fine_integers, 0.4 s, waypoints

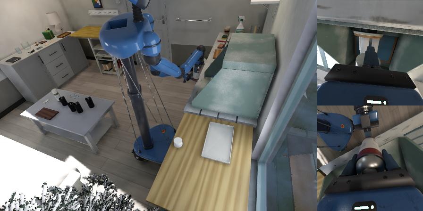R 507 181 1068, -6 18 -98, 72 68 8, 67. L 504 197 930, 68 -72 -15, 73 68 7, 0. Base. Camera 65 -1308 1993, 0 75 -66, 99 -11 -12
50738,18063,106756,-11790,-27623,-2140,6713,50413,19740,93012,7530,15880,-5500,0,0,0,0

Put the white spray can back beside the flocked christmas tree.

51429,16907,107246,-12288,-28889,-2051,8208,52797,17858,94002,7327,14484,-5398,0,4,-8,-1
